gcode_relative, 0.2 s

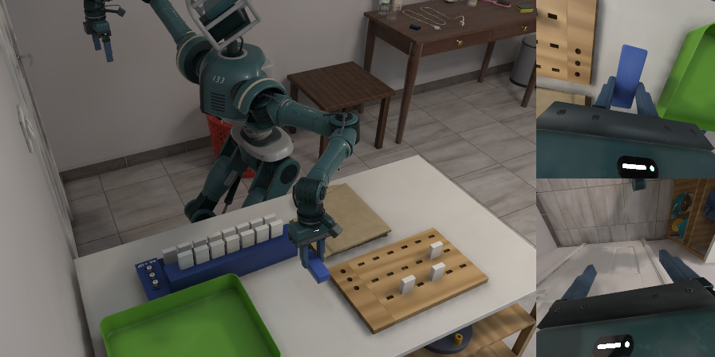R 381 -293 418, 0 0 -100, 0 100 0, 110. L 235 728 178, 3 18 -98, 99 -14 0, 35. Base. Camera 843 1407 1141, -45 -65 -61, -83 56 0

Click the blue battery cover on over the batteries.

T2 G91 G1 X33.9 Y-31.5 Z-0.6 A0.0 B0.0 C0.0 S0.0
